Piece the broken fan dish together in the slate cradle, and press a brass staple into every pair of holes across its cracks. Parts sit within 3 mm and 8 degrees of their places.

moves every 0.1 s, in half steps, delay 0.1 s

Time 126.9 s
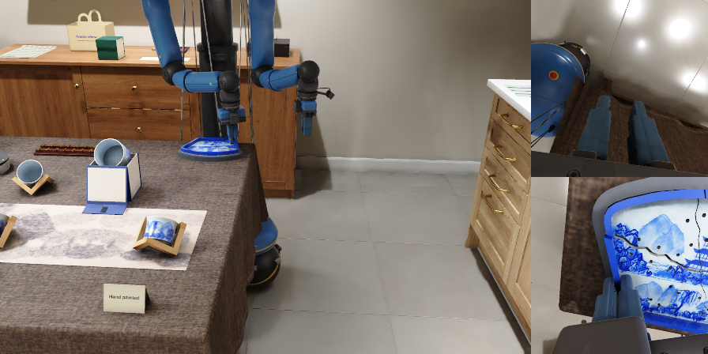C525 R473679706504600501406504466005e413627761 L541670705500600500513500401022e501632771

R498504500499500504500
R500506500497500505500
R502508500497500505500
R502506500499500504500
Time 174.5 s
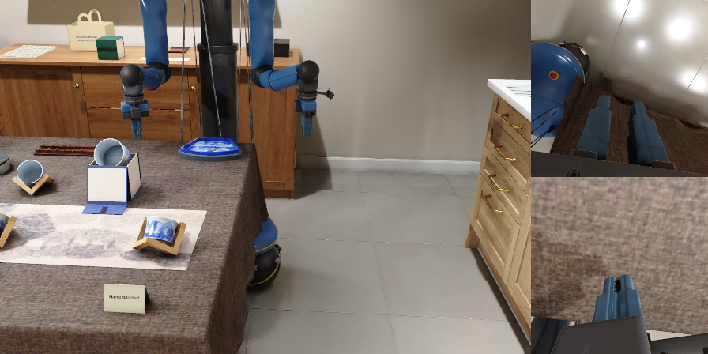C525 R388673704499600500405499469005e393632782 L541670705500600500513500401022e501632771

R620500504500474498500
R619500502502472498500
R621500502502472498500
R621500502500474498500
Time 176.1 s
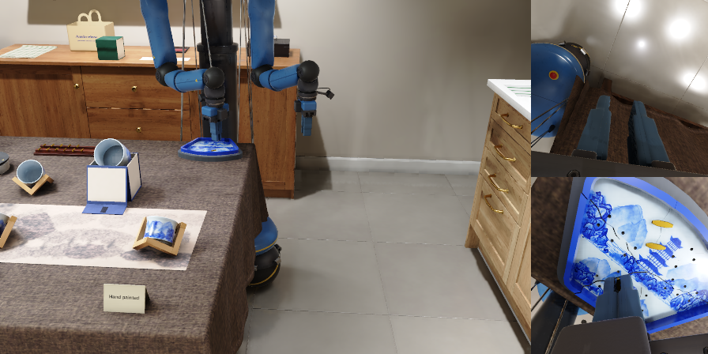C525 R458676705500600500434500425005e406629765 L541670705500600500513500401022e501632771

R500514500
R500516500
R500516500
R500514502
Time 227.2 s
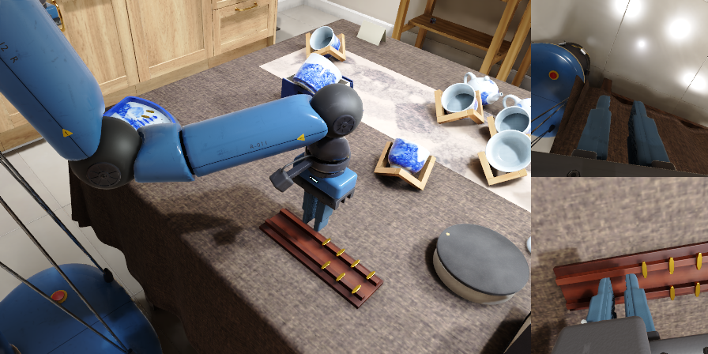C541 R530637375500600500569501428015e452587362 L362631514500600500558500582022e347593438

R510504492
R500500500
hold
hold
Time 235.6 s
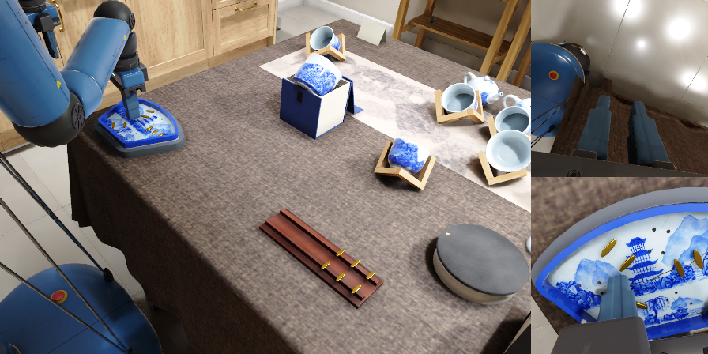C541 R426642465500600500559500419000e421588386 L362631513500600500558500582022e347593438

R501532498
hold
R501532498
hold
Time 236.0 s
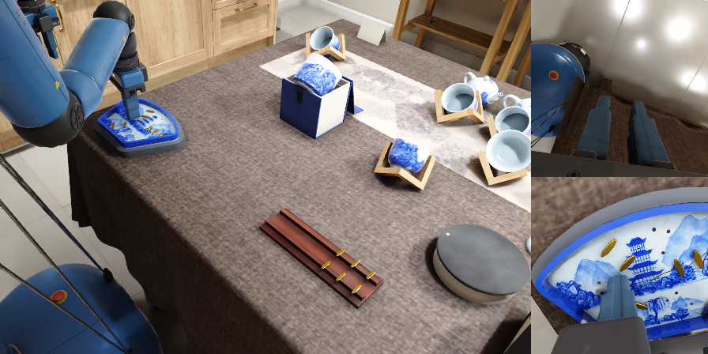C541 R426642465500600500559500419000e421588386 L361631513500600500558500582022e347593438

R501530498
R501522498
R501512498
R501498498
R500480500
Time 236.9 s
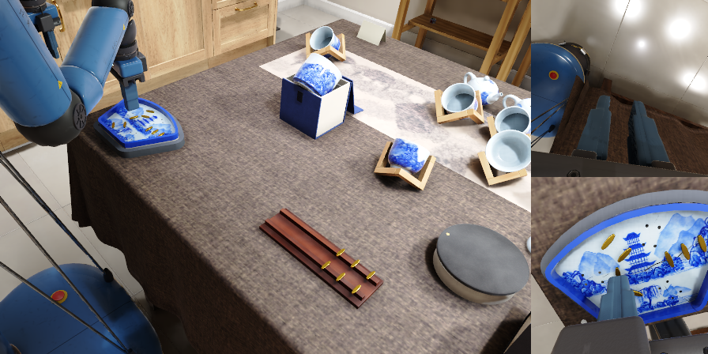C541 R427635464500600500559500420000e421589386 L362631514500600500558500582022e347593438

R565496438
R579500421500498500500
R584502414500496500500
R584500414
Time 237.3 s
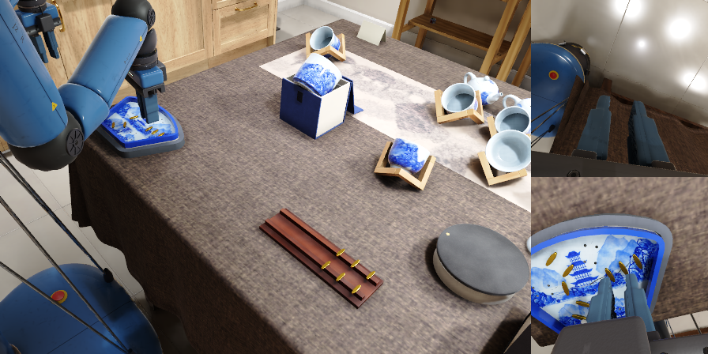C541 R445634447499600500561501421015e423592372 L362631514500600500558500582022e347593438

R584500414498498499500
R585502416498498499500
R585502416498496499500
R585500416
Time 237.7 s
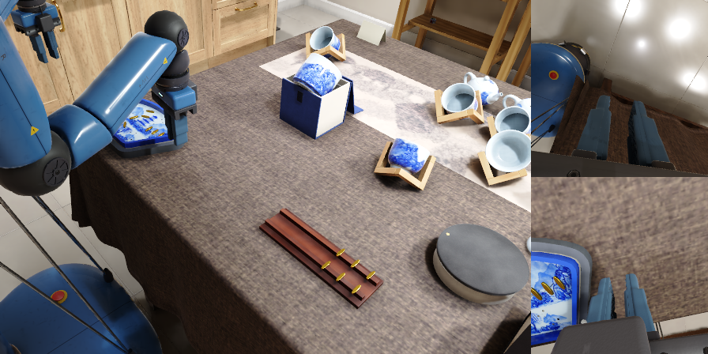C541 R463634428499600500563501422015e422593362 L362631514500600500558500582022e347593438

R585500416499498497500
R585500416499496497500
R585500416
R587500417498498499500
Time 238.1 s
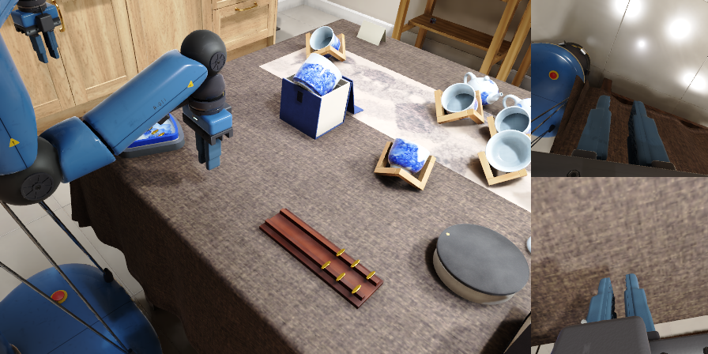C541 R481634409499600501564501423015e421593360 L362631514500600500558500582022e347593438

R588500415498496499500
R588500415
R588500415498498499500
R587500414498498499500
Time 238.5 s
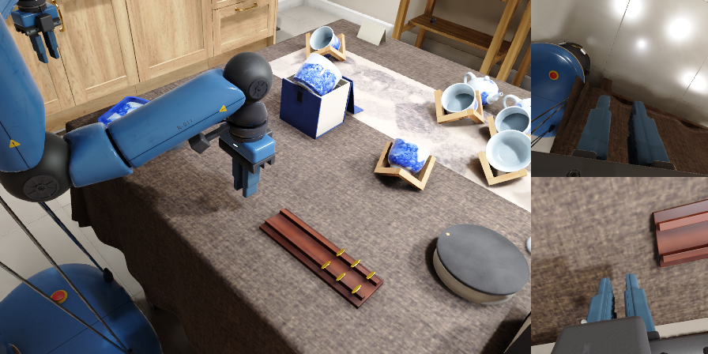C541 R500634391499600500566501425015e428592361 L362631514500600500558500582022e347593438

R587500414498496499500
R588500415
R587506417498498499500
R586512418498496499500
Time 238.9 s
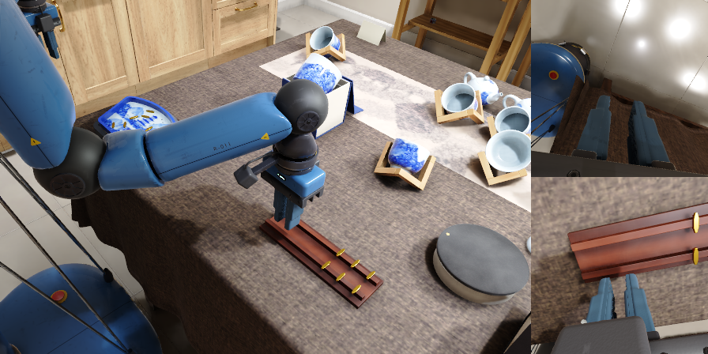C541 R519635372499600500567501426015e441590361 L362631514500600500558500582022e347593438

R573516429
R558518445
R532512471
R511502491
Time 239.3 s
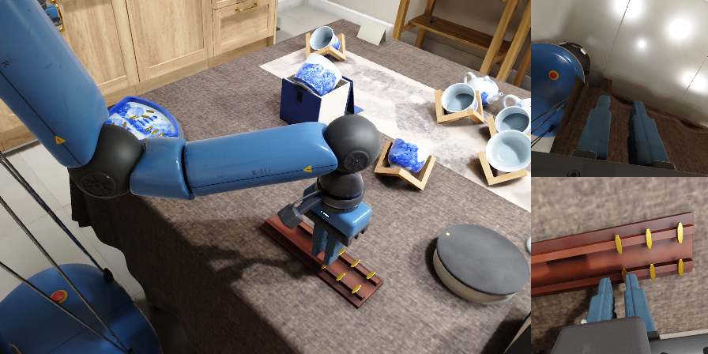C541 R531638360499600500569501427015e451587358 L362631514500600500558500582022e347593438

hold
hold
hold
hold
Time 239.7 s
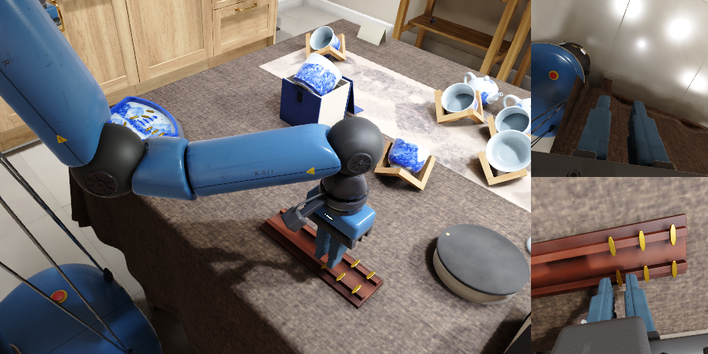C541 R531638360499600500569500427015e451587358 L362631514500600500558500582022e347593438

R500512500
R497522501501502498500
R497522501
R500516500
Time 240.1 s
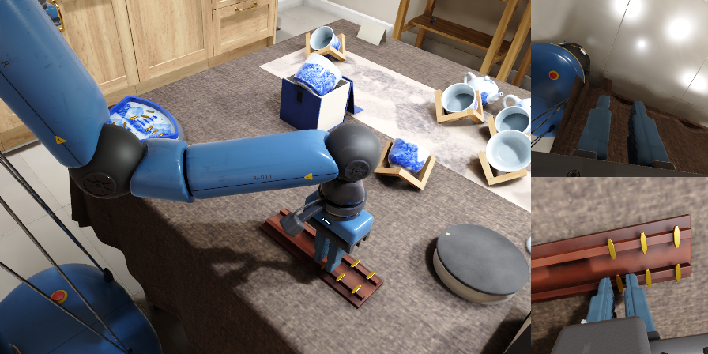C541 R530641360500600500568500427015e451587358 L362631514500600500558500582022e347593438

R500508500
hold
R500500500
R500500500500500500485
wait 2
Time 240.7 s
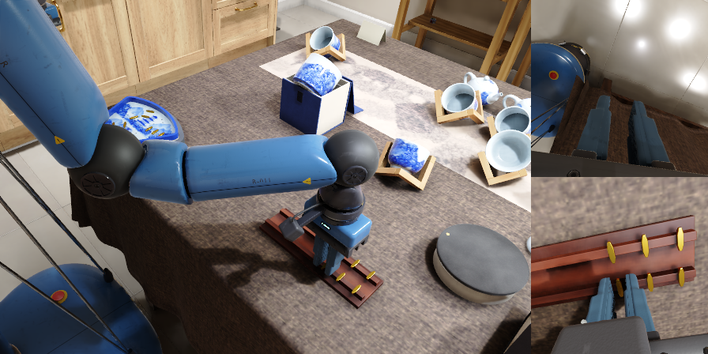C541 R530643360500600500568500427015e451587358 L362631514500600500558500582022e347593438

hold
hold
hold
hold
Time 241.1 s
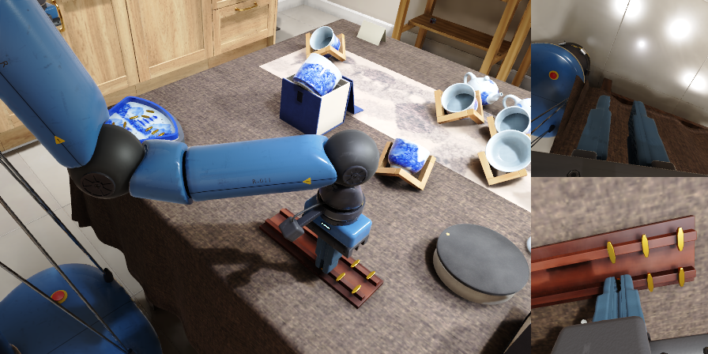C541 R531643360500600500568500427005e451587358 L362631514500600500558500582022e347593438

hold
R500484500
R496468502
R479462520
R459466542
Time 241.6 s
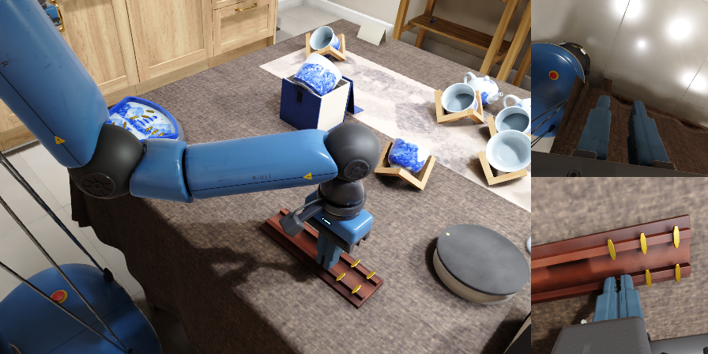C541 R530638360500600500568500427005e449588359 L362631514500600500558500582022e347593438

R438478562500502500500
R423492576
R420498581499502502500
R421500582501502503500
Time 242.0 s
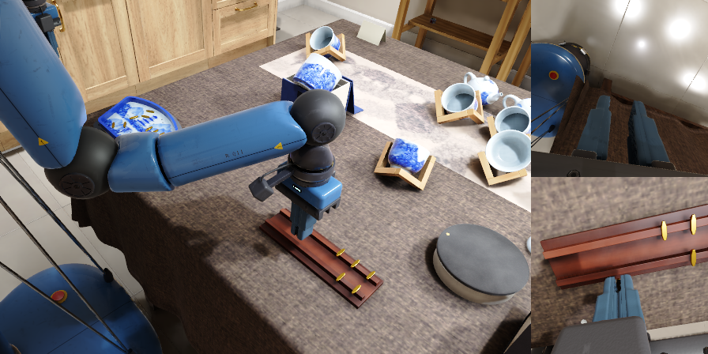C541 R516634375501600500567499426005e436591362 L362631514500600500558500582022e347593438

R421502579502504501500
R421502579
R420500581502502501500
R420500583502502501500
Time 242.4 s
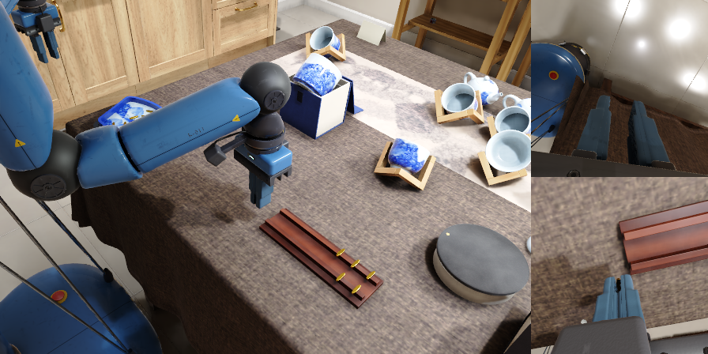C541 R498634393500600499565499424005e426593361 L362631514500600500558500582022e347593438

R421500582502502501500
R420502581502502501500
R420500581502502501500
R421500582502502501500
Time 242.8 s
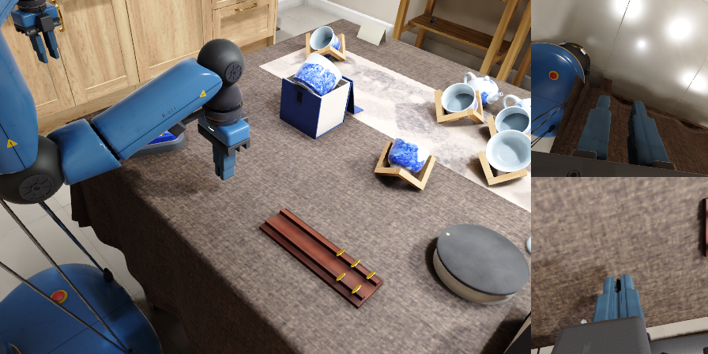C541 R480635411501600499564499423005e421593360 L362631514500600500558500582022e347593438

R421500582502504501500
R420500583
R420502583
R420502583501502503500
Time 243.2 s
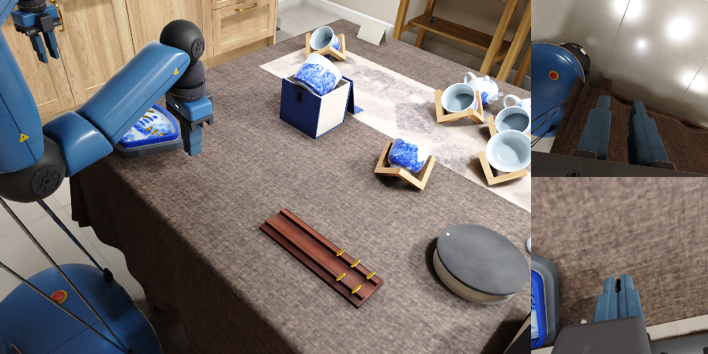C541 R465634426501600500563499422005e422593361 L362631514500600500558500582022e347593438

R420500583
R420498583502502501500
R420500583502504501500
R420500583
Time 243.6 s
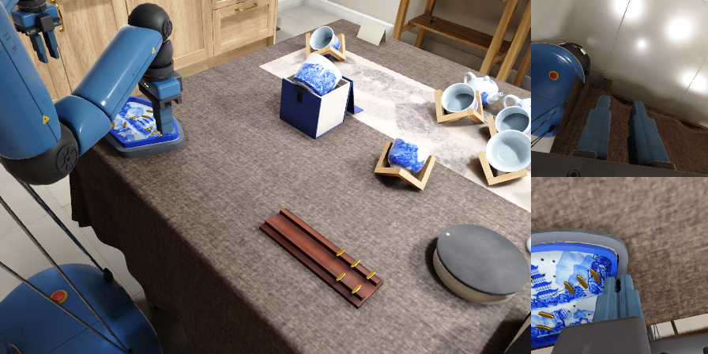C541 R445635447500600500561499421005e423592373 L362631514500600500558500582022e347593438

R420502583502502501500
R421508582
R432512570500502500500
R448512554
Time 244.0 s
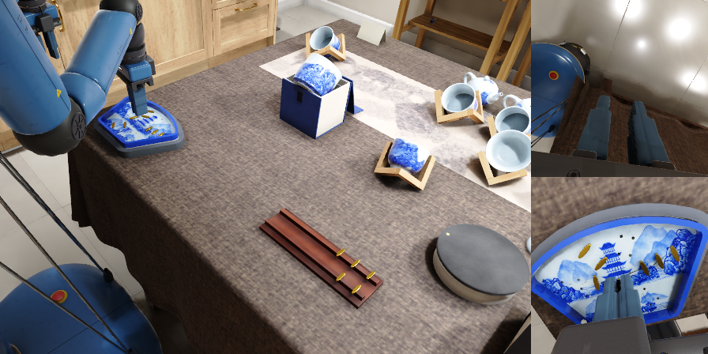C541 R430636462500600500560500420005e422589384 L362631514500600500558500582022e347593438

R474508531
R493502510
hold
hold
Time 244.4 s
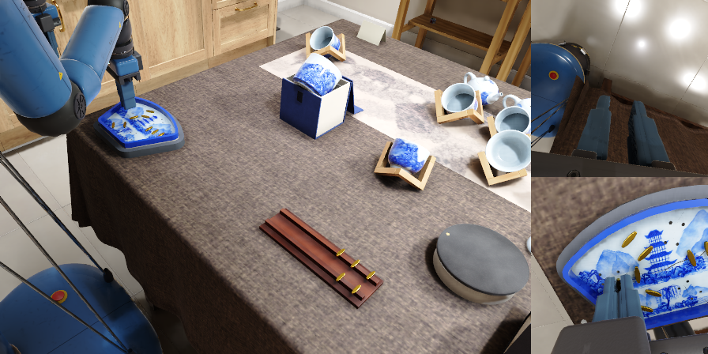C541 R423637470500600500560499420005e420587390 L362631514500600500558500582022e347593438

hold
hold
R499506502
R499514502
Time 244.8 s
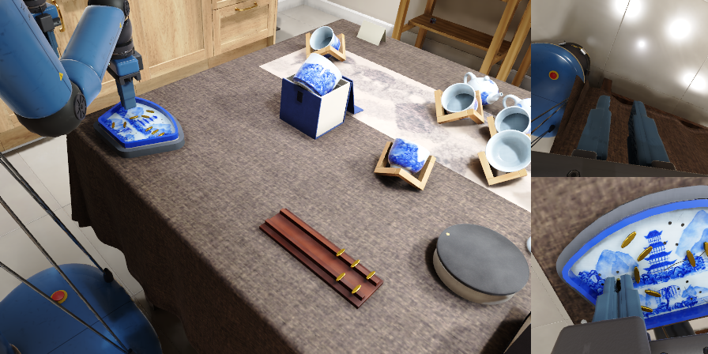C541 R423637469500600500560500420005e421587390 L362631514500600500558500582022e347593438

R500516500
R500516500
R500514500
R500510500
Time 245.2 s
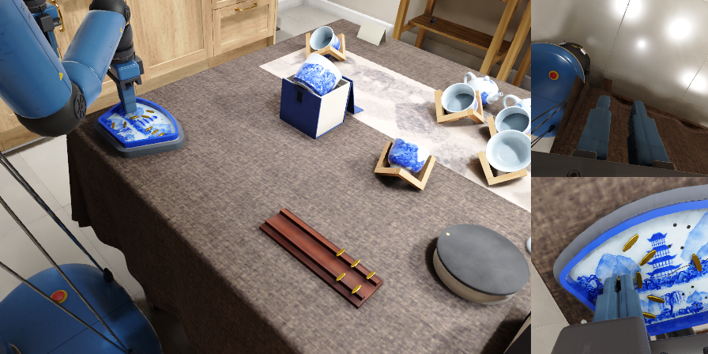C541 R423641470500600500560500420005e420587390 L362631514500600500558500582022e347593438

hold
hold
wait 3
R500500500502500501510
R500500500502500501504
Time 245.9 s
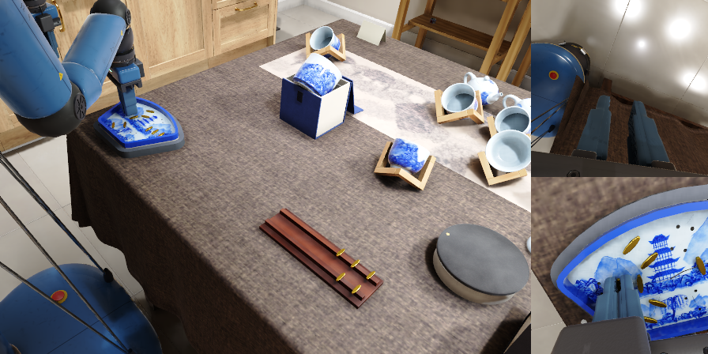C541 R423642470500600500560500420005e421587390 L362631514500600500558500582022e347593438

R500500500500500500500
hold
hold
hold
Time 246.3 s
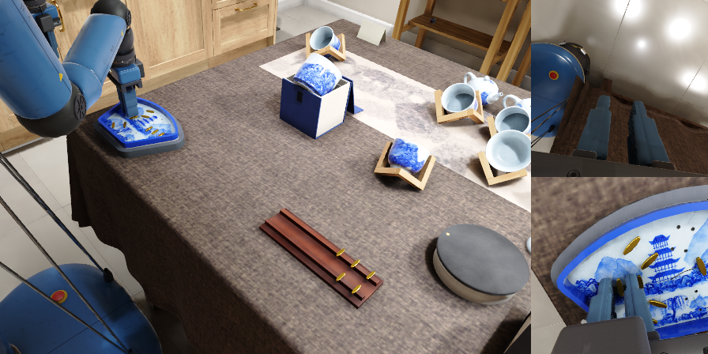C541 R423642470500600500560500420008e421587390 L362631514500600500558500582022e347593438

hold
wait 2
R501492498
R501486498500500500492
R500490500
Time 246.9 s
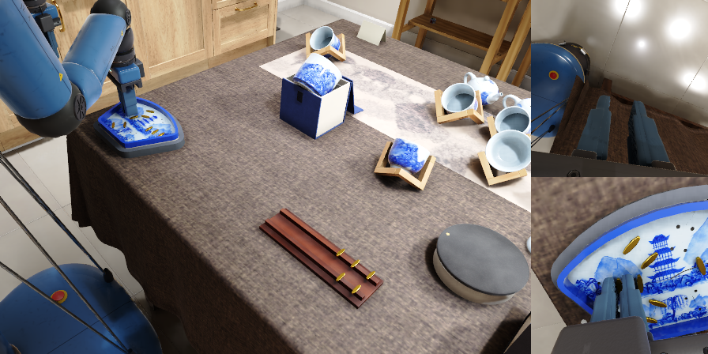C541 R423641470500600500560500420008e421587390 L362631514500600500558500582022e347593438

hold
hold
hold
hold
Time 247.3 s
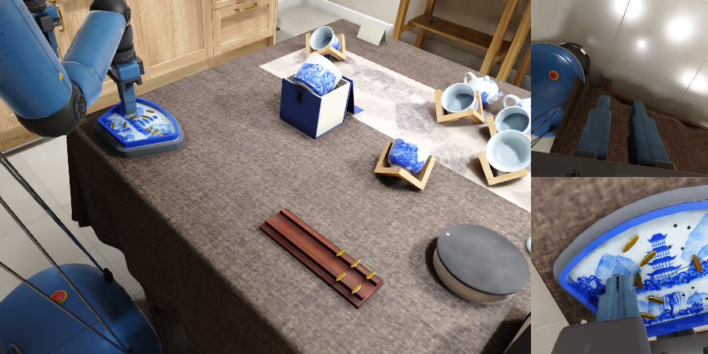C541 R423640470500600500560500420000e421587390 L362631514500600500558500582022e347593438

hold
R498502499
R498508499
R500516500
R501522498
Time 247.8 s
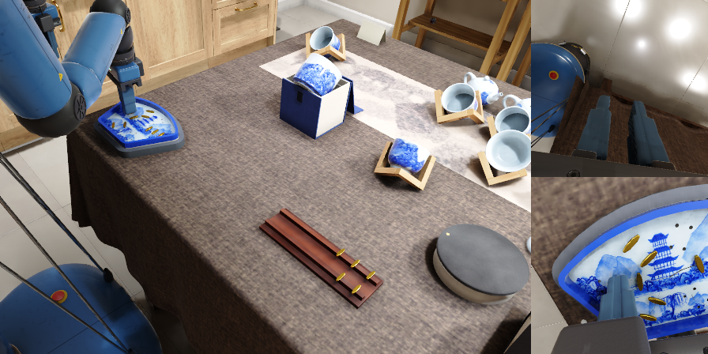C541 R423642470500600500560500420000e420587390 L362631514500600500558500582022e347593438

R501524498
R501530498
R501532498
hold
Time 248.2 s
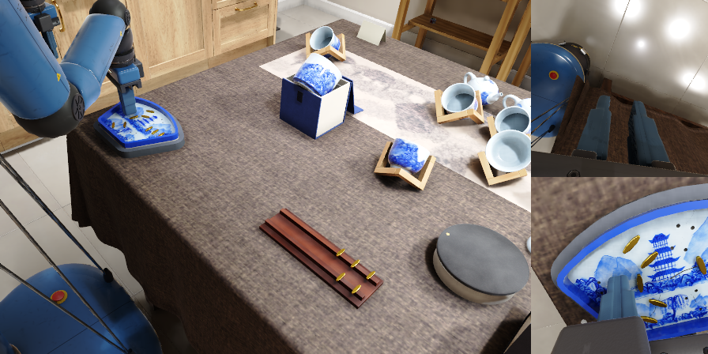C541 R423642470500600501560501420000e421587390 L361631513500600500558499582022e347593438

R501532498
hold
R501530498
R501522498
R501512498
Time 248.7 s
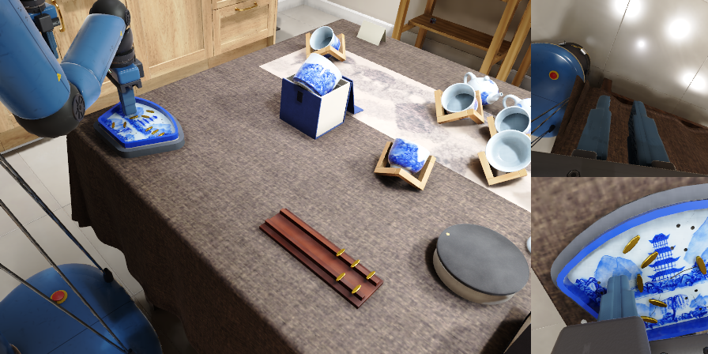C541 R423642470500600501560500420000e421587390 L361631513500600500558500582022e347593438

R503496499
R504480498
R506462499
R506454499
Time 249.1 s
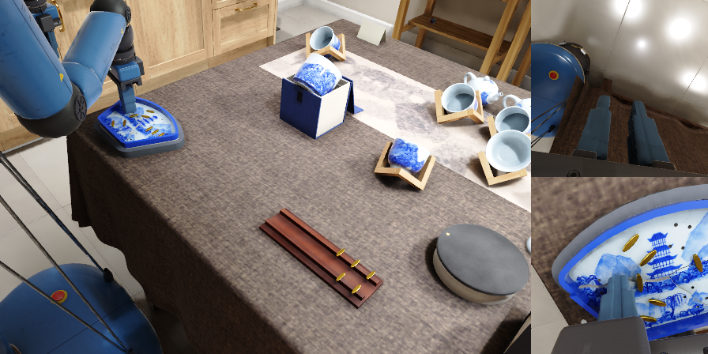C541 R424638470500600500560500420000e421587390 L362631514500600500558500582022e347593438

R502466497
R505480496500500500515
R523492482
R543500462
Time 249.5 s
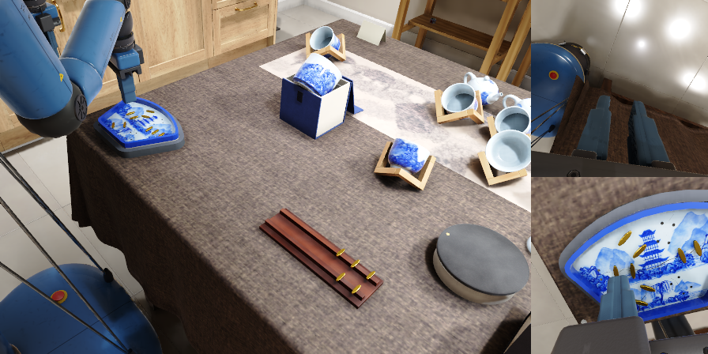C541 R426633467500600500560500420000e421588389 L362631514500600500558500582022e347593438

R566504444500498500500
R581504429500496500500
R584504424
R584504424498498499500
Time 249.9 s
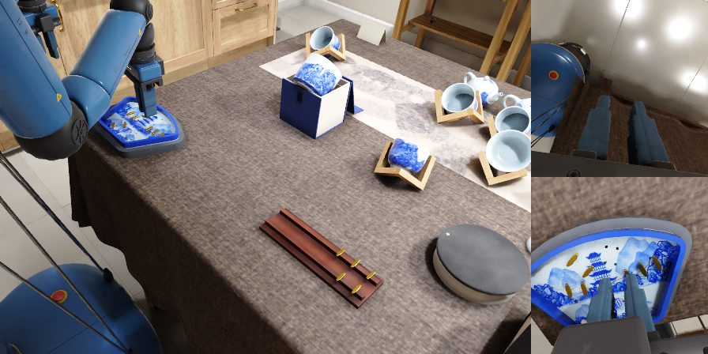C541 R442634453499600500561501421015e424591377 L362631514500600500558500582022e347593438

R586502426498498499500
R587502427498498499500
R586502426500496500500
R586500426
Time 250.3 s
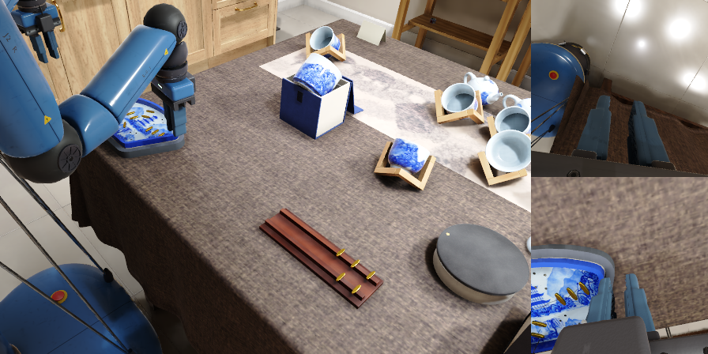C541 R461634437499600500563501422015e425592368 L362631514500600500558500582022e347593438

R586500426499498497500
R589500425499498497500
R589500425498498499500
R587500427498498499500
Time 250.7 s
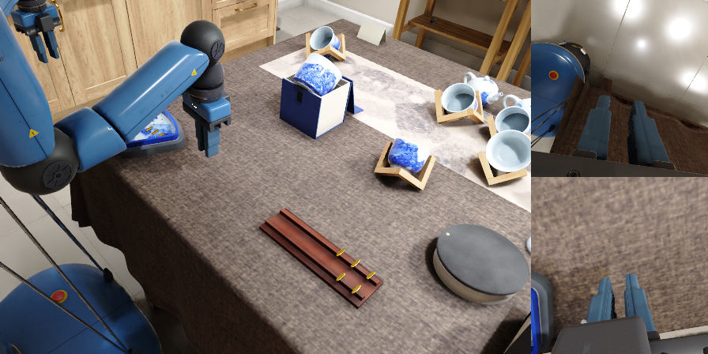C541 R480634420499600501564501423015e426592364 L362631514500600500558500582022e347593438

R586500426498496499500
R587500424
R589500425498498499500
R587500427
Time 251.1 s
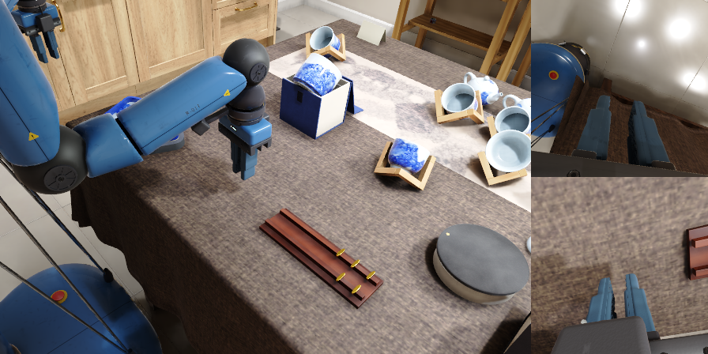C541 R499634403499600501566501425015e431592365 L362631514500600500558500582022e347593438

R589500425499498497500
R589500425499496497500
R589498425
R589500425498498499500
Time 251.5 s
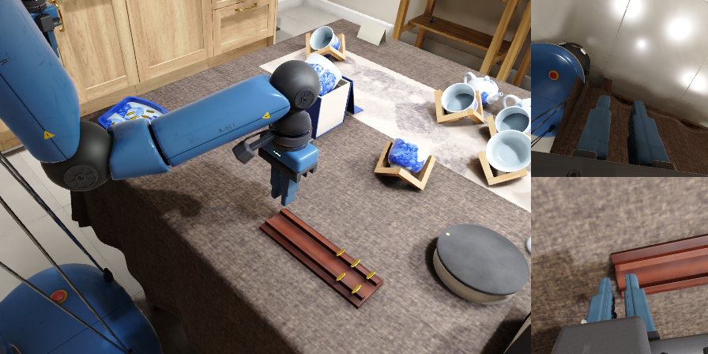C541 R518634387500600501567501426015e442590364 L362631514500600500558500582022e347593438

R587506427498498499500
R586510428498498499500
R575516438498498499500
R557518452498498499500
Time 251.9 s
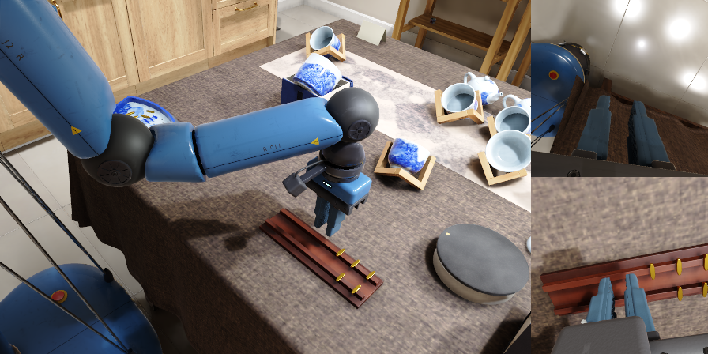C541 R535637371499600500568501427015e456585362 L362631514500600500558500582022e347593438

R530512474
R510502492
hold
hold
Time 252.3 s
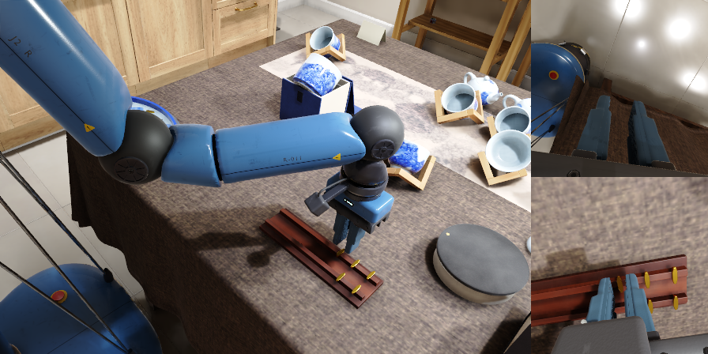C541 R539638368500600500569500427015e460583361 L362631514500600500558500582022e347593438

hold
hold
R500512500
R500522500500502500500
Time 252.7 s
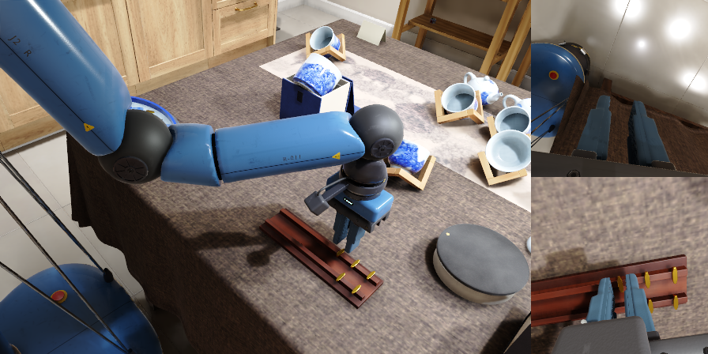C541 R539639368500600500569500427015e460583361 L362631514500600500558500582022e347593438

R499520502
R502514501
R500508500
R500502500
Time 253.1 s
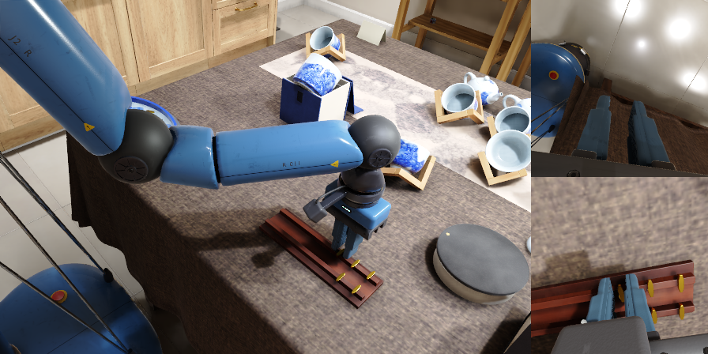C541 R539643368500600500568500427015e460583361 L362631514500600500558500582022e347593438

R500500500500500500485
hold
hold
hold
hold
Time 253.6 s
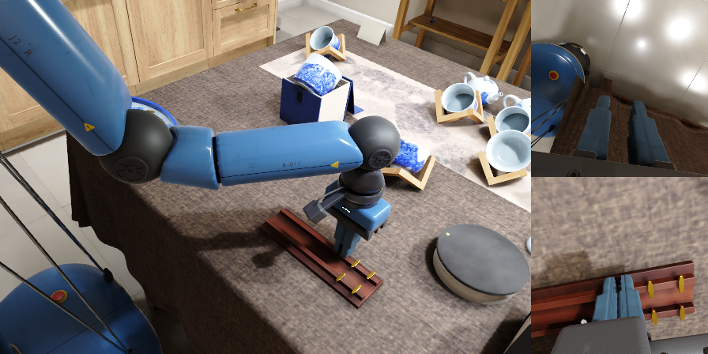C541 R539643368500600500568500427005e460583361 L362631514500600500558500582022e347593438

hold
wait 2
R500484500
R495468504
R476462520
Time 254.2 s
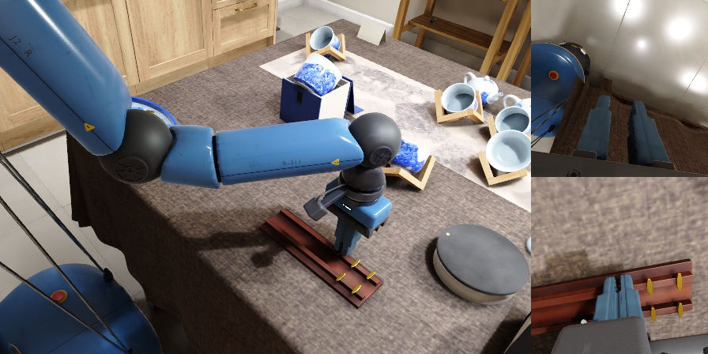C541 R539639368500600500568500427005e459584361 L362631514500600500558500582022e347593438

R454466541500502500500
R433478561
R421492575500502500500
R415500580
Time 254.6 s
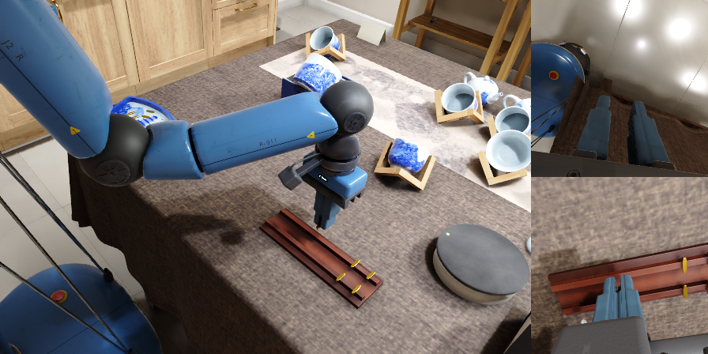C541 R526634381501600499567499426005e448588364 L362631514500600500558500582022e347593438

R414502579502502501500
R414502579
R415500580502504501500
R414500582
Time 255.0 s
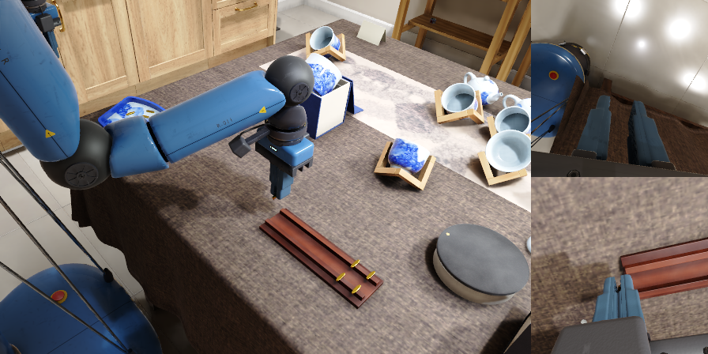C541 R507634399501600500566499425005e436591366 L362631514500600500558500582022e347593438

R414500582
R415500580502502501500
R415500580
R414502582502502501500
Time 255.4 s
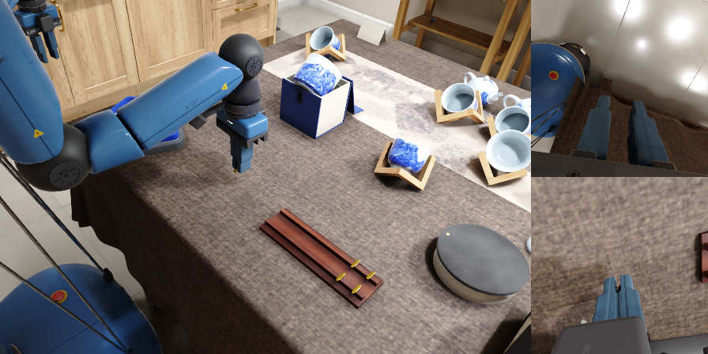C541 R488634417501600500565499424005e429592366 L362631514500600500558500582022e347593438

R414502582501504503500
R414500582
R414500582502502501500
R414500582
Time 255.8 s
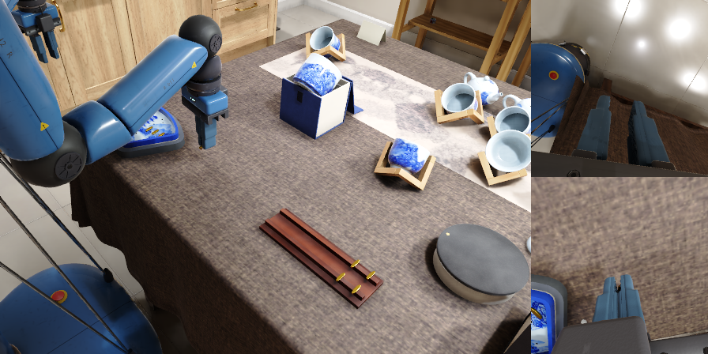C541 R469634434500600500563500422005e427592369 L362631514500600500558500582022e347593438

R416500583502502501500
R416500583
R414500582502502501500
R414500582500504500500
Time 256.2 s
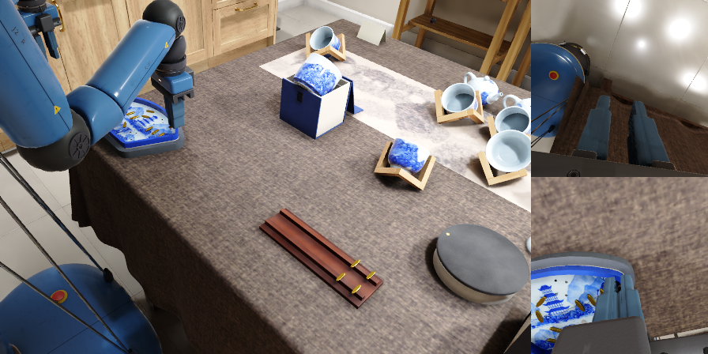C541 R453634450500600500562500422005e426591375 L362631514500600500558500582022e347593438

R415500584
R415502584502502501500
R417506581
R429512567502502501500
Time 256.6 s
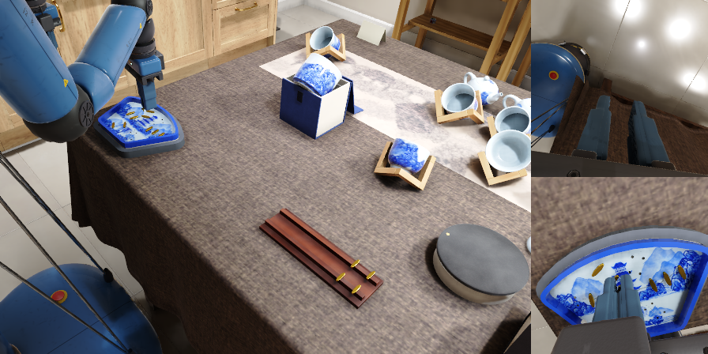C541 R434635468501600500560499420005e424588388 L362631514500600500558500582022e347593438

R446512553
R469508530
hold
hold
